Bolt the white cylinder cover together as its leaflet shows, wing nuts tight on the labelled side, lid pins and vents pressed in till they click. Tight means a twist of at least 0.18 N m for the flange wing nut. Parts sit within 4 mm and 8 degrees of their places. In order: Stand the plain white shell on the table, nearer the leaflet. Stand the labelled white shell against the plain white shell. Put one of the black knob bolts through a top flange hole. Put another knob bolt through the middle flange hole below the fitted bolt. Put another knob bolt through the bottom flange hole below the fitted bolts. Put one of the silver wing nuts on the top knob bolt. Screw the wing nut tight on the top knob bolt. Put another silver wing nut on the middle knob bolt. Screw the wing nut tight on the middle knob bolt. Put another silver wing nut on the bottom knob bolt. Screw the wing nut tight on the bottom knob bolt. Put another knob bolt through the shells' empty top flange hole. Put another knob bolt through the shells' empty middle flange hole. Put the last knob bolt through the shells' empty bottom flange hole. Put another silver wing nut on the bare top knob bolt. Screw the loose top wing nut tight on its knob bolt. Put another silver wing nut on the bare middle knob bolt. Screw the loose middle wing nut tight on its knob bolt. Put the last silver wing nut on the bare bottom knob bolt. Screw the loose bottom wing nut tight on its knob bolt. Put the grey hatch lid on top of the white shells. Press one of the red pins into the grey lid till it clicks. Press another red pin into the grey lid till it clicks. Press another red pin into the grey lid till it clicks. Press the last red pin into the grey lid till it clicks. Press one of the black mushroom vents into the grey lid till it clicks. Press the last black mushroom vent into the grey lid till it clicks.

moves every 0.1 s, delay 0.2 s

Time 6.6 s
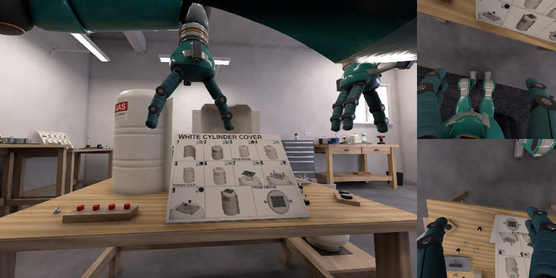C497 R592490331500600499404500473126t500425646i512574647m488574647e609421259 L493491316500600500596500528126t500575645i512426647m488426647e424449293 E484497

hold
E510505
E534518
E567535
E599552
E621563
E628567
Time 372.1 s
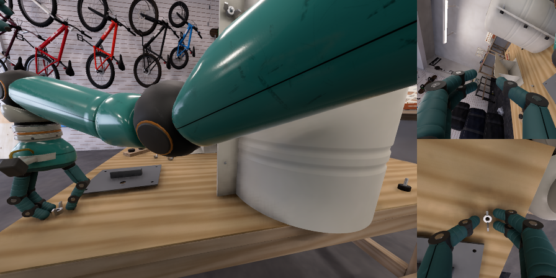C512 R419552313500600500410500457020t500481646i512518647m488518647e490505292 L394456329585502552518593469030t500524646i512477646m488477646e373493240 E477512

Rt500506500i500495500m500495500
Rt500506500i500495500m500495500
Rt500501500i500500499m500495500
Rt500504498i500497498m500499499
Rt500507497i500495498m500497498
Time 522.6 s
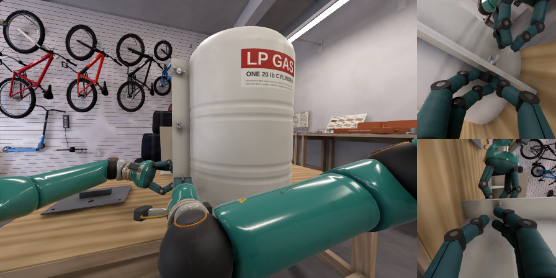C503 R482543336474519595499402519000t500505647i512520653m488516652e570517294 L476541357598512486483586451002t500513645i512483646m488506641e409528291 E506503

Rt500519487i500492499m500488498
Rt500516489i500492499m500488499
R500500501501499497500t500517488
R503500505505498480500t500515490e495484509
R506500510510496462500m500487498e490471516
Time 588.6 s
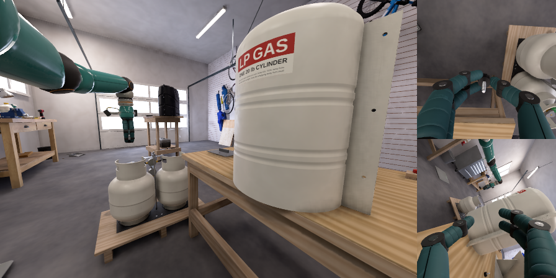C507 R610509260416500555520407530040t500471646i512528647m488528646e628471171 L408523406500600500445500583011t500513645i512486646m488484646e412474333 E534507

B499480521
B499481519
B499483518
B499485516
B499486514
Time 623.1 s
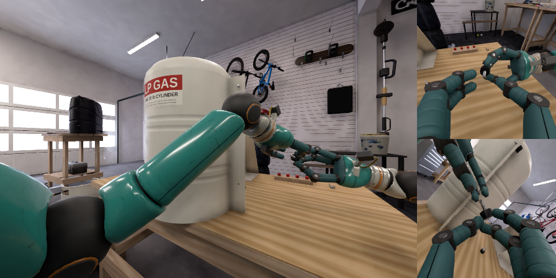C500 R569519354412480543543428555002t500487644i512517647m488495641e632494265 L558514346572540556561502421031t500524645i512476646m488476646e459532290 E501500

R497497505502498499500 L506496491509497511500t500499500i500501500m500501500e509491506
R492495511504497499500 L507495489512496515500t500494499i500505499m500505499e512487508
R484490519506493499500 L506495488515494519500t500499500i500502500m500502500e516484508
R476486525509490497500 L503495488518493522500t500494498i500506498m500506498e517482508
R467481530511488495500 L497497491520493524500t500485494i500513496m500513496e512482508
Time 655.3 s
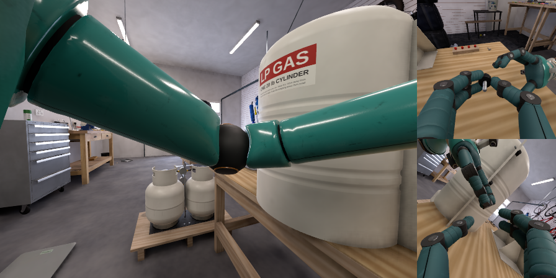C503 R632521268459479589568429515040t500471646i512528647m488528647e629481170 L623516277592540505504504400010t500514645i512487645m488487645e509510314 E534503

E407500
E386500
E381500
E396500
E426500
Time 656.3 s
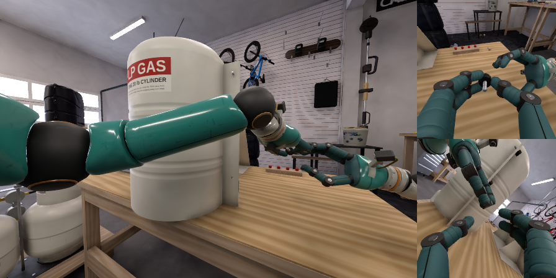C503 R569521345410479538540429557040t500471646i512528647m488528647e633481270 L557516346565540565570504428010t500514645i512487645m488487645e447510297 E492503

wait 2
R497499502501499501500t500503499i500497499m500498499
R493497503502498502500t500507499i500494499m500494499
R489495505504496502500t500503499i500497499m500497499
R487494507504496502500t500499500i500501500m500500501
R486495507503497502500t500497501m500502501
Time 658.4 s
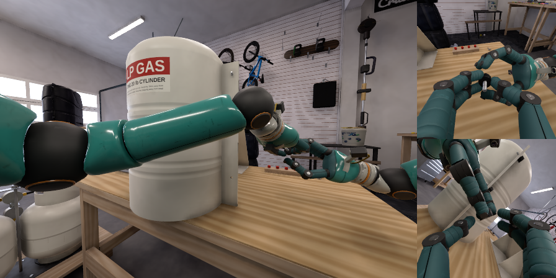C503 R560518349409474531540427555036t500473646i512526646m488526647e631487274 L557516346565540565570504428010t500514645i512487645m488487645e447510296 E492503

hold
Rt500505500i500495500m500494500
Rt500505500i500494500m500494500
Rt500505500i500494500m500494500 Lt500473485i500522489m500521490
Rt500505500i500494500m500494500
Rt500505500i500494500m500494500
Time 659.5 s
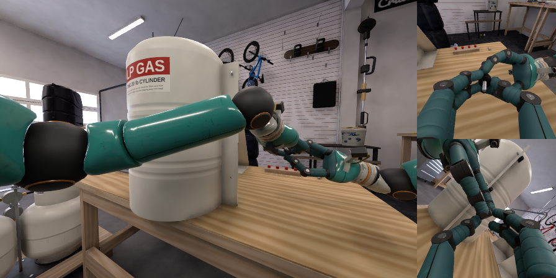C503 R560518349409474531540427555013t500482646i512517648m488509647e631487274 L557516346565540565570504429010t500514645i512487646m488487645e447510296 E492503

Rt500526488i500479492m500485492
Rt500532482i500472487m500481488
Rt500524487i500474489m500490494
Rt500522488m500496498
Rt500523488i500472488m500496498
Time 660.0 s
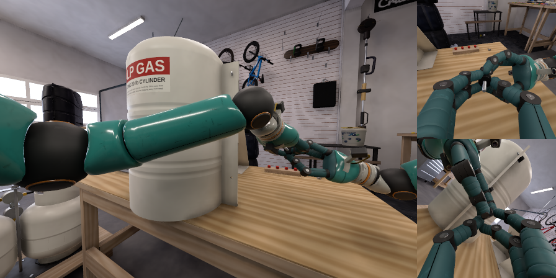C503 R560518349409474531540427555001t500488645i512518648m488494640e631487274 L557516346565540565570504428010t500514645i512487646m488487646e447510296 E492503

Rt500524487i500471487m500495497
Rt500527484i500469485m500492495
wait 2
Rm500493496 Lt500486494i500512495m500511495
Lt500501500i500501500m500501500
Lt500501500i500499500m500499500
Lt500502500i500498500m500497500
Lt500503500i500496500m500496500
Rt500525486i500468485 Lt500507500i500493500m500492500
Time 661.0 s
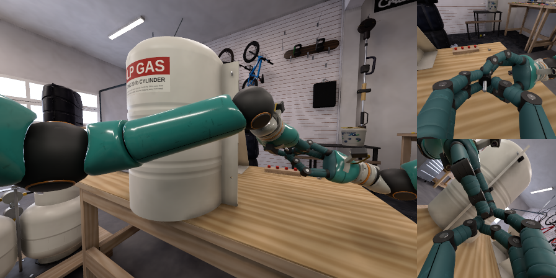C503 R560518349409473531540427555001t500488644i512518648m488494640e631487274 L557516346565540565570504429014t500516645i512486646m488485646e447510296 E492503

Lt500507500i500492500
Li500493500
Li500497500
Lt500501500
hold
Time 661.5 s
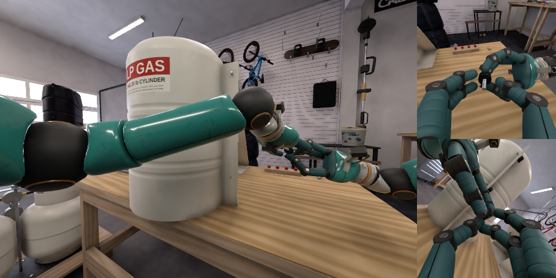C503 R560517349409474531540427555000t500489644i512518648m488494640e631487274 L557516346565540565570504428030t500524645i512476646m488477646e447510296 E492503

hold
L498499498
L496497495
Ri500467484 L492495492
L488493488
L487493487
L490494490
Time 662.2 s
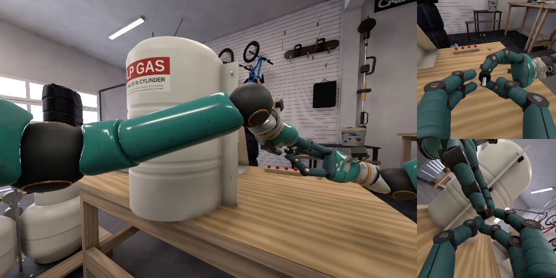C503 R560518349409474531540427555000t500489644i512518648m488494640e631487274 L555515344565540565570504429031t500525645i512475646m488477646e445511296 E492503

L494496494
hold
hold
hold
hold
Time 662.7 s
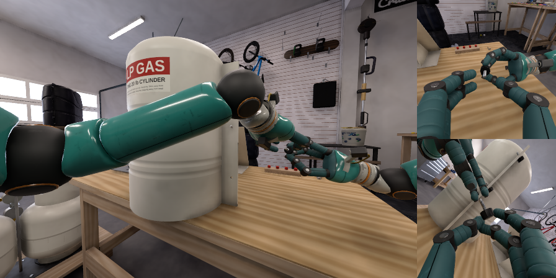C503 R560518349409474531540427555000t500489644i512518648m488494640e631487274 L550512340565540565570504428031t500525645i512475646m488477646e441511296 E492503

hold
L501500500
hold
Rt500524487i500466483
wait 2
R506501501501499500500 L502499497503500502500t500496500i500504500m500504500e502496502
R513502504503498500500 L505499495506499505500e507494503
R518505509506497499500 L507498492511498509500t500496500i500504500m500504500e513493503
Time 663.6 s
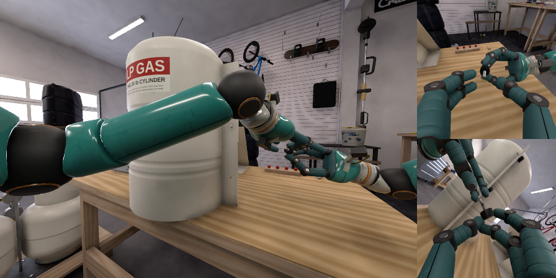C503 R560518349409474531540427555000t500488644i512518648m488494640e631487274 L551512339564540565570504429031t500524645i512476646m488477646e441511296 E492503

R519510513507495497500 L508499490515497512500t500497500i500504500m500503500e518493502
R511515518508492496500 L507499488519495516500t500493498i500504499m500505499e521488503
R498519522508490495500 L503501489521494520500t500499500i500502500m500501500e523485504
R478522523507490493500 L497502493521494522500t500494498i500504499m500504499e520484504
R462523523506490492500 L491504498521493523500t500503501i500500501m500499501e516484503
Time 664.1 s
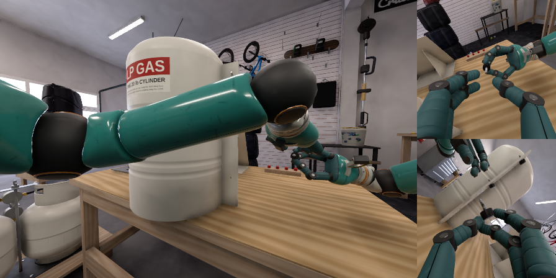C503 R568523356405475517530419549000t500489644i512518648m488494640e626496281 L554511335552533579569539438017t500517644i512482646m488483646e449507298 E492503

R454520521504491493500 L483506502519492524500t500503501e511485503
R448518519503492493500 L477509505518491525500e507487503
R448515516502494493500 L470511510516490525500e501489503
R450513514501495493500 L463512514515489525500e495489504
R458511510501496494500 L458514518513489524500e490491504
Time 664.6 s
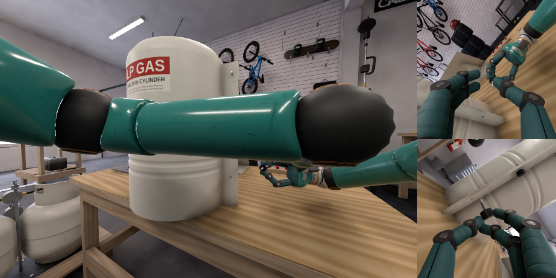C503 R545534366401487498511411545000t500489644i512518648m488494640e603507300 L544514335527519594546584470020t500519645i512482647m488482647e456499300 E492503

R467508506501497496500 L457514520511489523500e488493504
R479504503501498498500 L460513519509490520500e487495503
R489502500500499499500t500523488i500466482 L466511516507492516500e489497502
L475507512504494511500e492498501
R500501500 L484505507502496507500e495499501
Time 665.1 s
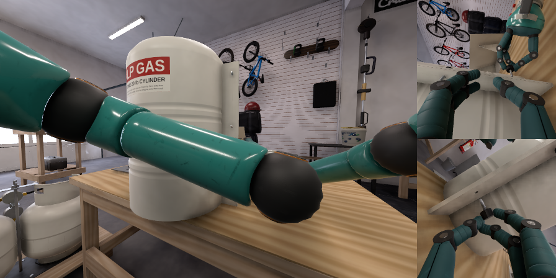C503 R526539370401494491501410544000t500488644i512518648m488494640e587509308 L522521345503503600509600497020t500519645i512482647m488482647e451494302 E492503

L492503503501498503500
hold
hold
hold
R499500497500499500500 L500499501500501500500
R498500494500498500500 L500498503
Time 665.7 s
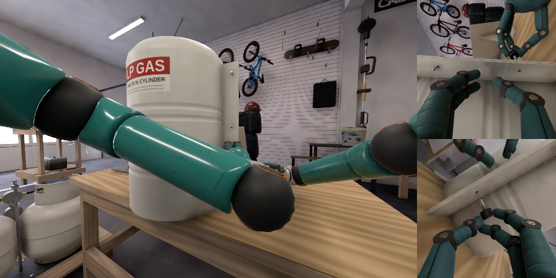C503 R526539370401495491501410544000t500488644i512518648m488494640e587509308 L515522348498500600500600500020t500519645i512482647m488482647e448493302 E492503

R497500494 L500498505501501500500
R498500496 L500498506501501500500
R499500498 L501499504500501500500
L501499502
hold
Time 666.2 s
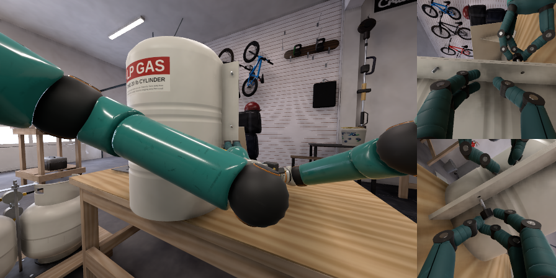C503 R525539367401495489500410544000t500488644i512518648m488494640e590509307 L515521350500499600500600501020t500519645i512482647m488482647e447493302 E492503

hold
hold
R499500499i500465481
R499500498
R499500497
R498500496
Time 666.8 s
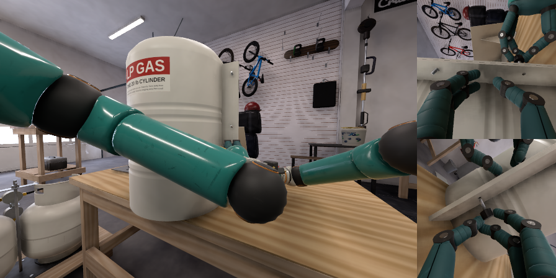C503 R524539367401495489500410544000t500488644i512518648m488494640e590509307 L516521350500499600500600501020t500519645i512482647m488482647e447492302 E492503

R498500497
R499500497
hold
R499500498 L500500500
hold
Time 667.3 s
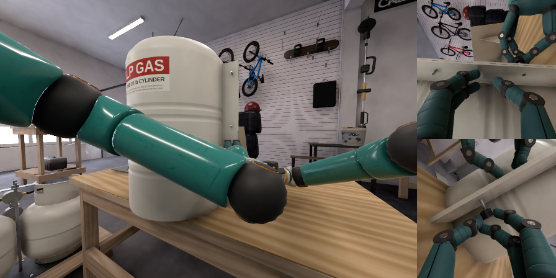C503 R524539366401495490500410544000t500488644i512518648m488493640e593509306 L516521350500499600500600501020t500519645i512482647m488482647e447492302 E492503

hold
hold
Rt500523489
hold
hold
hold
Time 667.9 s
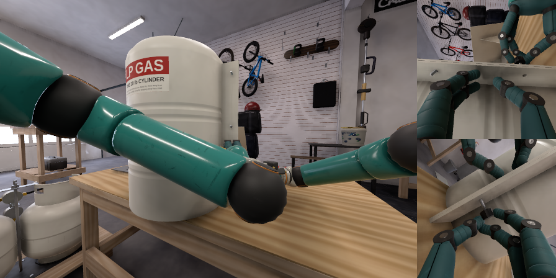C503 R524539365401495489500410544000t500488644i512518648m488493640e593509306 L516521350500499600500600501020t500519645i512482647m488482647e447493302 E492503

hold
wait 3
R501500501
R501500503
R500501503500501500500
R500501502500502499500
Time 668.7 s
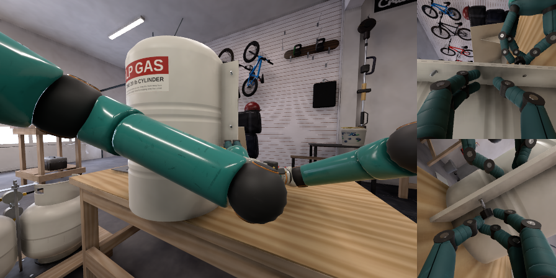C503 R524539366401495489500410544001t500488645i512518648m488493640e593509306 L516521350500499600500600501020t500519645i512482647m488482647e447493302 E492503

hold
R500500500
hold
hold
R500499499
R499499498501500500500
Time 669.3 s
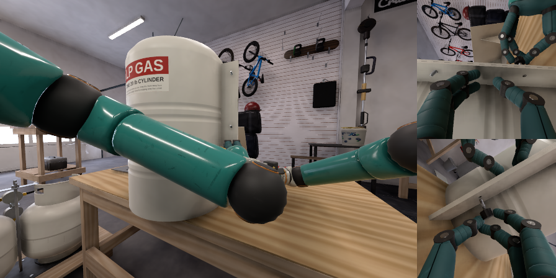C503 R524539366401496491500410544001t500488645i512518648m488493640e593508306 L516521350500499600500600501020t500519645i512482647m488482647e447493302 E492503

R499499498
R498500497
R498500497
R499500497
hold
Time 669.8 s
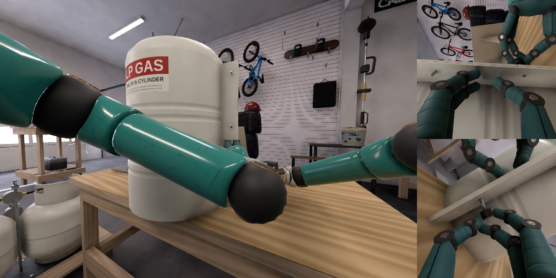C503 R523539365401496491500410543001t500488645i512518648m488493640e594508305 L516521350500499600500600501020t500519645i512482647m488482647e447493302 E492503

hold
hold
R499500498t500523489i500465480
R498500496
R497500494
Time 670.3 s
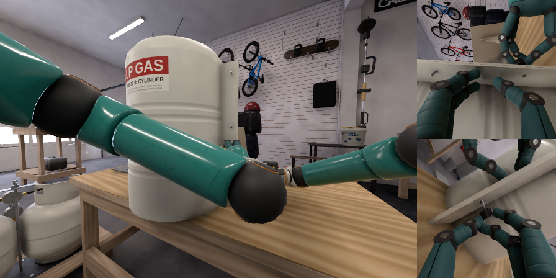C503 R523539364401496491500410543001t500488645i512518648m488493640e595508304 L516521350500499600500600501020t500519645i512482647m488482647e447493302 E492503

R497500492
R497500493
R498500496
R499500498500499500500
hold
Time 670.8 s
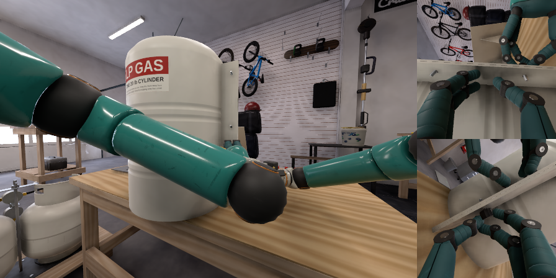C503 R521539361401496491500410543001t500487645i512517647m488493640e599508303 L516521350501499600500600501020t500519645i512482647m488482647e447493302 E492503

hold
hold
Rt500513495i500481493m500497498
Rt500499500i500499500m500499500
Rt500499500i500501500m500502500
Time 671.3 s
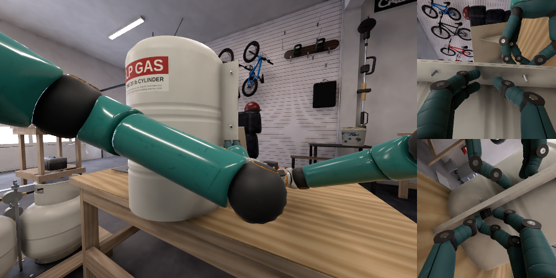C503 R521539361401496490500410543001t500487645i512517647m488493640e599508303 L516521350500499600500600501020t500519645i512482647m488482647e447493302 E492503

Rt500498500i500502500m500503500
Rt500497499i500503499m500504500
Rt500492499i500507499m500515503
Rt500490500i500507499m500521505
Rt500490500i500503500m500520505
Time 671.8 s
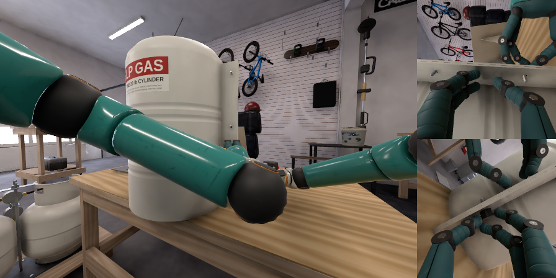C503 R521539361401496490500410543008t500484645i512521647m488497640e599508303 L516521350500499600500600501020t500519645i512482647m488482647e447493302 E492503

R499500499t500491501i500498500m500514503
Rt500492501i500496500m500508502
hold
hold
R499501499t500494502m500501500
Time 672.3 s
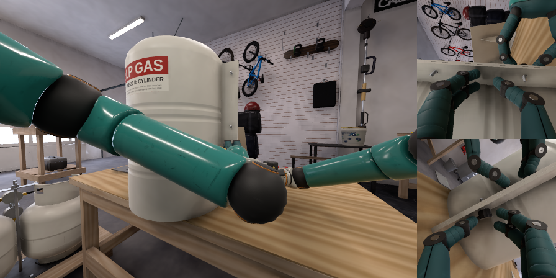C503 R521539361401496491500410543028t500477644i512523647m488520646e599507303 L516521350500499600500600501020t500519645i512482647m488482647e447493302 E492503

Rm500501500
hold
R499501498t500495502
hold
R500501498 L500500498t500501500i500499500m500499500
R503501499t500496502 L500500495
R508501500 L500500489m500499500
R513501501 L500500483
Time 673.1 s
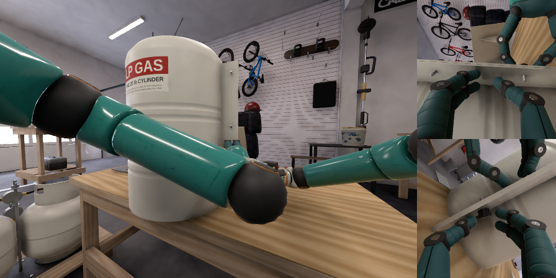C503 R522539361401496490500410543030t500474646i512522647m488522646e599507303 L516521350500499600500600501020t500519645i512482647m488482647e447493302 E492503

R517497502t500503499 L500500482e505501499
R518491503t500505498 L500500486
R516482503 L500500493
R513474502 L500501497
R508469501
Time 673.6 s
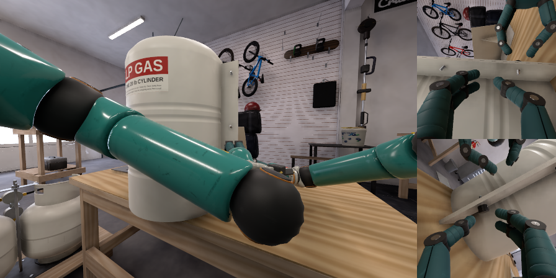C503 R529538362401496490500410543031t500474646i512522647m488522646e600506302 L516521342501499600500600501022t500520645i512481647m488481647e448494302 E492503

R504469501t500501500
R501473500
R500481500
R500489500
R500496500
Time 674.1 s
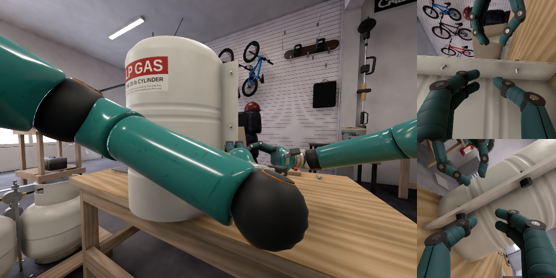C503 R533523363401496490499410543028t500477645i512522647m488522646e607498301 L516522342500499600500600501022t500520645i512481647m488481647e448494302 E492503

hold
hold
B500499499
B500496495
B500492489
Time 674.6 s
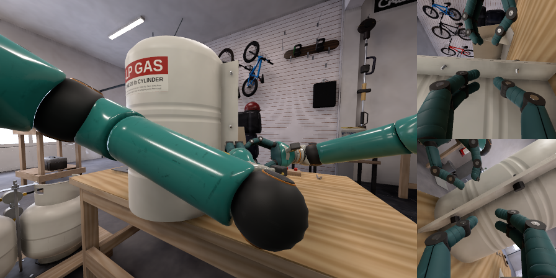C503 R533520363401496490499410543028t500477645i512522647m488522646e608496300 L516522342500499600500600501022t500520645i512481647m488481647e448494302 E492503

B500488484
B500485479
B500481473
B500478468
B499474464
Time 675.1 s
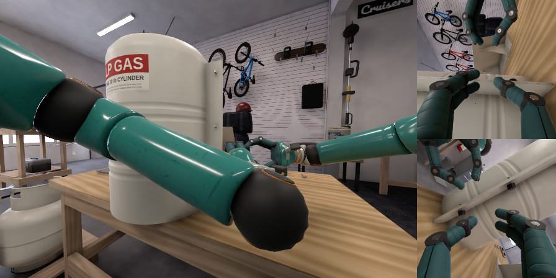C503 R533520363401496490499410543028t500477645i512522647m488522646e606496301 L516522342501499600500600501022t500520645i512481647m488481647e446494301 E492503

B499471460
B499469457
B499468454
B499466451
B499464449
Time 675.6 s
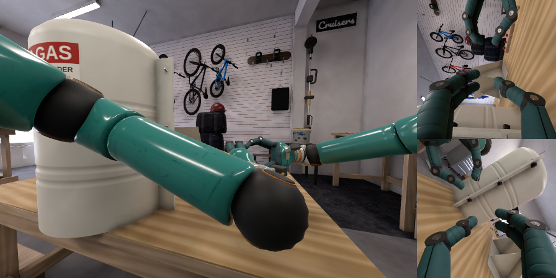C503 R533520363401496490499410543028t500477645i512522647m488522646e605496302 L516522342500499600500600501022t500520645i512481647m488481647e445494301 E492503

B499463448
B499462447
B499462447
B498462447
B498463448
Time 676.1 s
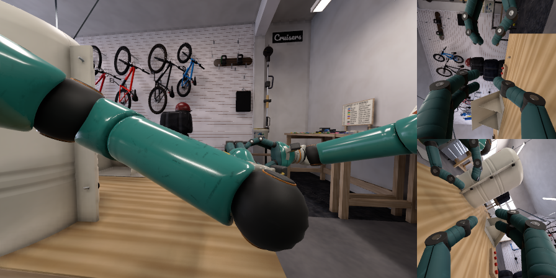C503 R533520363401496490499410543028t500477645i512522647m488522646e604496302 L516522342500499600500600501022t500520645i512481647m488481647e444494300 E492503

B499465450
B499466452
B499468455
B499470457
B499472461
